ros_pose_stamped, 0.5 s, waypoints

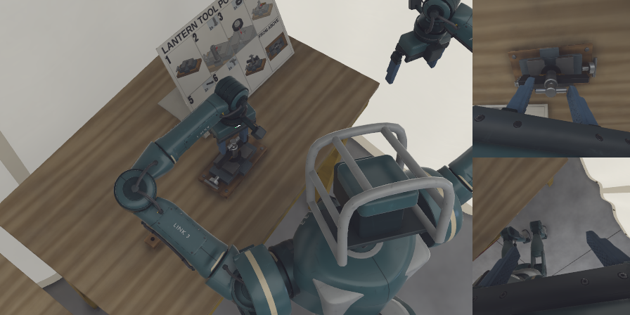R 333 -333 1143, 0 0 -100, 0 -100 0, 110. L 421 99 974, 0 -1 -100, -17 98 -1, 54. Base. Camera -229 393 2096, 46 -22 -86, -42 -91 0
right_pose: {position: {x: 0.3328, y: -0.3327, z: 1.1428}, orientation: {x: -1.000, y: 0.001, z: -0.001, w: 0.001}}
right_gripper: {position: 0.1100}
left_pose: {position: {x: 0.4207, y: 0.0987, z: 0.9744}, orientation: {x: -0.088, y: 0.996, z: -0.005, w: 0.000}}
left_gripper: {position: 0.0542}
base: {forward: 0.0000, left: 0.0000, turn_left: 0.000}

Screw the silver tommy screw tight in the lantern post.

right_pose: {position: {x: 0.3327, y: -0.3327, z: 1.1430}, orientation: {x: -1.000, y: 0.001, z: -0.001, w: 0.001}}
left_pose: {position: {x: 0.4141, y: 0.0986, z: 1.0175}, orientation: {x: -0.088, y: 0.996, z: -0.005, w: 0.000}}
left_gripper: {position: 0.0536}
base: {forward: -0.0002, left: 0.0000, turn_left: 0.000}
